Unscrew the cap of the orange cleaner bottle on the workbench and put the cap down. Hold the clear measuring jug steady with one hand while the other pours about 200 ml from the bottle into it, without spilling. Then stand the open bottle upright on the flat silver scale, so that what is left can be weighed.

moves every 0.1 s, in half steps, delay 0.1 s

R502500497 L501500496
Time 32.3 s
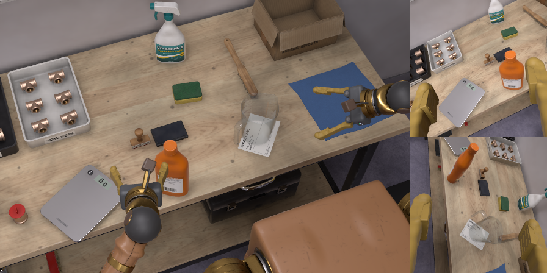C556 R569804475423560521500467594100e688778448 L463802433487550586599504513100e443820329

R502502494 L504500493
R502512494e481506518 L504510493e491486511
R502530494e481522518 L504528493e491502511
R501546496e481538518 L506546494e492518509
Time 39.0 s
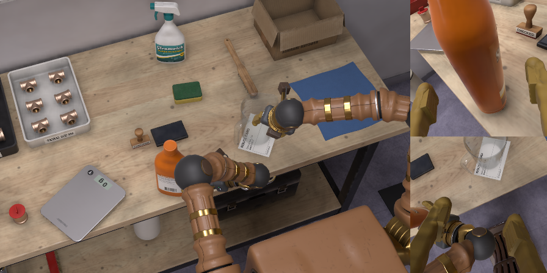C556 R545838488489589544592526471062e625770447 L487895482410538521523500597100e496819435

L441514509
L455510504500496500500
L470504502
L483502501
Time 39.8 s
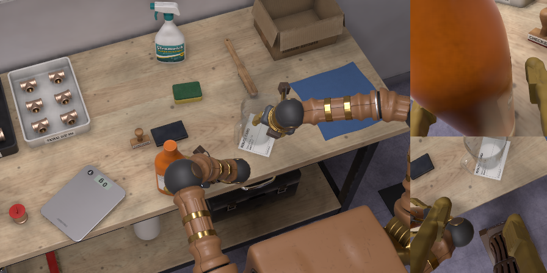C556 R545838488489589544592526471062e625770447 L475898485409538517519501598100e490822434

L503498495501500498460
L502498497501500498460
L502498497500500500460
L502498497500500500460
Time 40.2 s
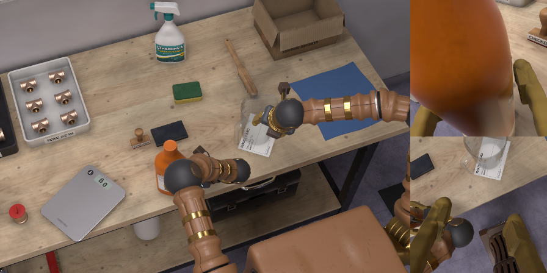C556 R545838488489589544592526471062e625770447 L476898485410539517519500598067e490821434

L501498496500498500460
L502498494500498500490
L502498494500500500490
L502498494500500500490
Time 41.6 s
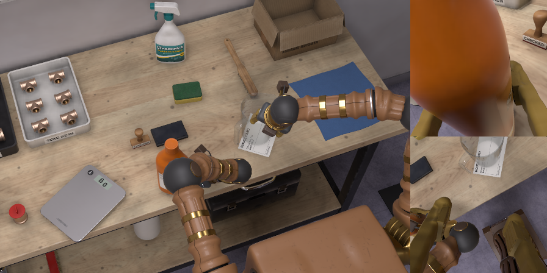C556 R543838489492591541588526461062e622771447 L477896485411539522524500597059e490819433

R474502507480542506500 L549478509499534502500
R472502506480544506500 L556482510499538502500
R472502506480544506500 L560488511499538502500
R472502506481544507500 L566488512502538501500
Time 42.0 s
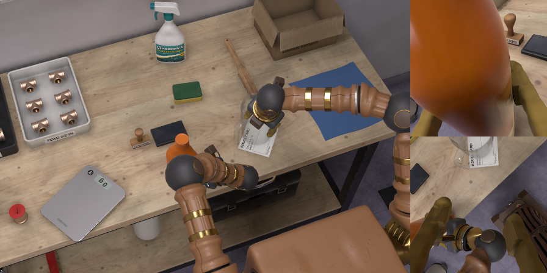C556 R538839491498595531575522437062e614773449 L485893488417539540544501590059e492814432

R472502506481544507500 L569490515500538500500
R472502506481546507500 L576490516500538500500
R472502506480546506500 L581490515500538500500
R472502506480546506500 L586490516502538501500
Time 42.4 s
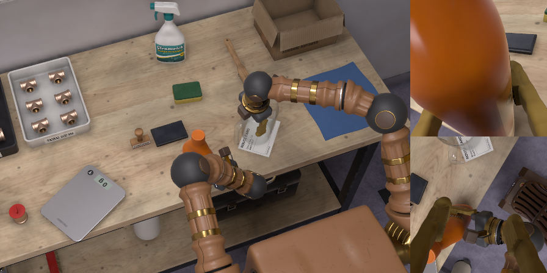C556 R533839493502598520554516418062e606777451 L497892491428539558563501578059e495812433

R471502505480544506500 L592492517500538500500e532504509
R472502503481542507500 L594494517500538500500e532506509
R476502503484538506500 L593494516500536500500e532506509
R482502502487532506500 L582494513500532500500e526510508
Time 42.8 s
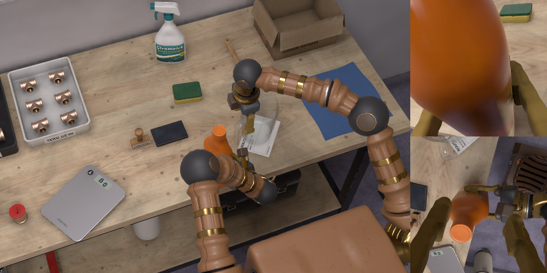C556 R527840495502600507531506405062e597784454 L512891495443539572579501562059e501810434

R487502498491524503500 L566494510500524500500e517510507
R492502497493516503500 L544494505500516500500e508512506
L526494500e504512505
hold
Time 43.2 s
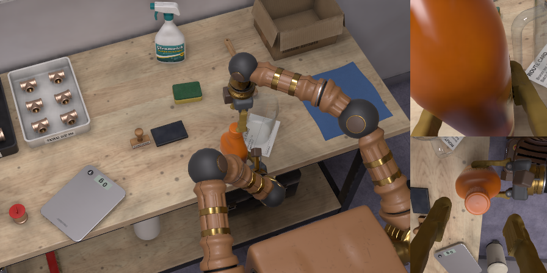C556 R524840496501600500517500401062e593788455 L523891497454539579587501550059e505810434

hold
hold
hold
R506506494
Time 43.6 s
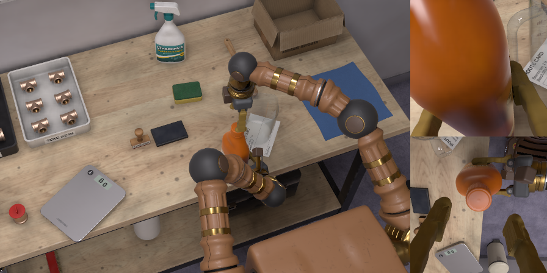C556 R524840496501600500517500401062e592788455 L523891497454539580587501549059e506810434

R506514494
R506530494
R506544494
R506554494 L503494495503500499500
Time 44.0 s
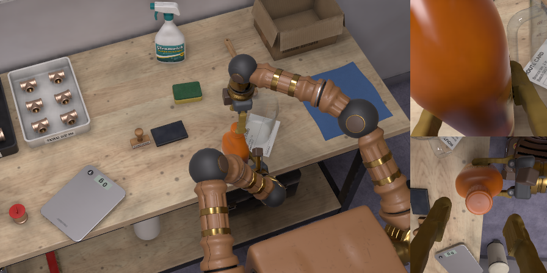C556 R524843496500600500517500401062e593789456 L523891497454539580587501549059e506810434

R505556496499500502500
R503548495
R503538495
R504528493
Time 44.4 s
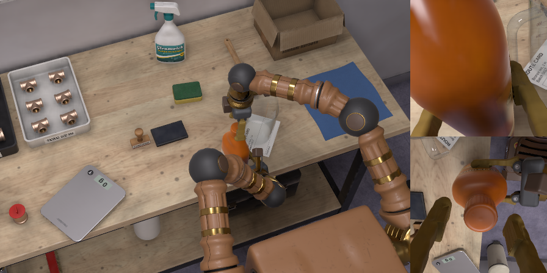C556 R524852496500600500517499401062e594791458 L523891497454539580587500549059e506810434

R504518493
hold
hold
hold
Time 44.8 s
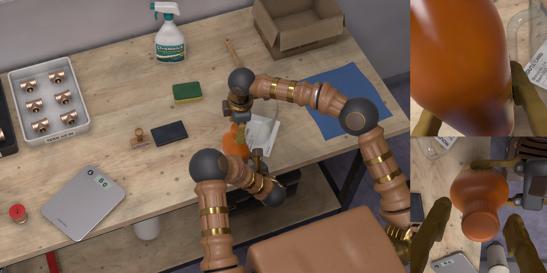C556 R524856496500600499517499401062e594792459 L523891497454539580587500549059e506810434

R503498495502502501460
R503498495502502501460
R505498496502500501460
R504498493500500500460
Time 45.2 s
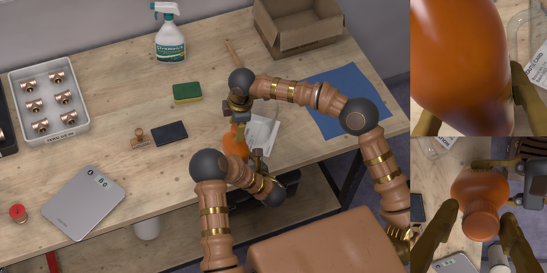C556 R524856496500600500516500401039e594791459 L523891497454539580587500549059e506810434

R506498494500500500490
R504498493500500500490
R503498495500500500490
hold
